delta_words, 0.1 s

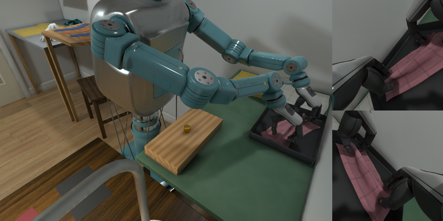R 439 523 537, 1 100 -1, 79 -1 -61, 37, tips 15 21 124, 21 73 125, 4 73 125. L 568 524 638, 1 100 -1, -58 2 82, 9, tips 16 -36 123, 21 -59 124, 4 -61 124. Base. Camera 552, 0 60 80, 100 1 0

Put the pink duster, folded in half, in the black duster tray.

R right 0t500500500i500500500m500500500 L down 2 tipaway 0 close 3t500500500i500500501m500500500 B500500500
